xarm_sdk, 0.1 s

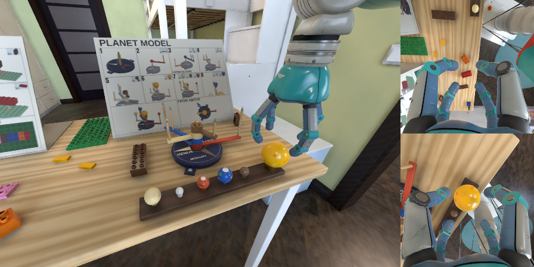R 405 -157 94, 0 0 -100, -100 -8 0, 71, tips 0 -43 123, 42 0 123, 0 42 123, -42 0 123. L 310 205 315, -1 0 -100, -41 -91 0, 42, tips 0 27 123, 27 0 123, 0 -28 123, -28 0 123. Base. Head 0 31. Camera 168 0 242, 86 0 -51, 0 -100 0
right.set_servo_cartesian([405.3, -156.5, 93.5, -179.8, 0.1, -85.4])
right.set_gripper_position(481)
right.move_thumb(0.0, -42.6, 123.0)
right.move_index(42.3, 0.0, 123.0)
right.move_middle(0.0, 42.2, 123.4)
right.move_ring(-42.2, 0.0, 123.2)
left.set_servo_cartesian([309.7, 204.7, 315.0, 179.7, 0.3, -23.9])
left.set_gripper_position(283)
left.move_thumb(0.0, 27.4, 123.3)
left.move_index(27.3, 0.0, 122.8)
left.move_middle(0.0, -28.0, 123.1)
left.move_ring(-27.5, 0.0, 122.9)
base.move(0.0, 0.0, 0.0)
head.move(-0.1, 30.8)

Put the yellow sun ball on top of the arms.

right.set_servo_cartesian([405.1, -156.5, 80.2, -179.6, 0.1, -85.4])
right.set_gripper_position(484)
right.move_thumb(0.0, -42.8, 123.0)
right.move_index(42.4, 0.0, 122.9)
right.move_middle(0.0, 42.5, 123.4)
right.move_ring(-42.5, 0.0, 123.2)
left.set_servo_cartesian([309.7, 204.8, 315.1, 179.7, 0.3, -23.9])
left.set_gripper_position(285)
left.move_thumb(0.0, 27.1, 123.2)
left.move_index(27.9, 0.0, 122.7)
left.move_ring(-27.6, 0.0, 122.9)
